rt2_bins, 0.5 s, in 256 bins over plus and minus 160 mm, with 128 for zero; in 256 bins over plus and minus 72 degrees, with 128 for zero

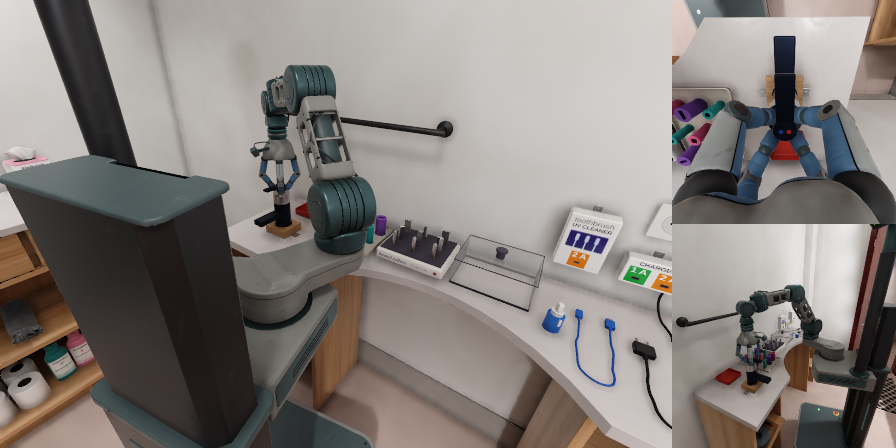R 491 261 974, 0 0 -100, 83 55 0, 25, tips 0 -22 156, 24 0 157, 0 22 157, -21 0 157. Base. Camera -326 -308 1351, 81 36 -47, 41 -91 1

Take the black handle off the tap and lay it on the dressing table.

0 126 126 150 128 127 128 240 128 134 123 120 128 118 128 120 118 136 128 118 128 128 128
